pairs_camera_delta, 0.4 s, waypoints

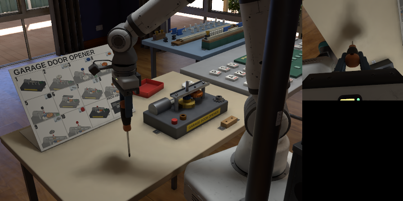R -74 30 991, 1 90 44, -39 -40 83, 31. Base. Camera 645, -3 -90 -44

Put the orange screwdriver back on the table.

position x=+0 y=+5 z=+3 rotation rx=+0.0 ry=-0.2 rz=+0.0 grip=-9 | base forward=+0 left=+0 turn_left=+0.0
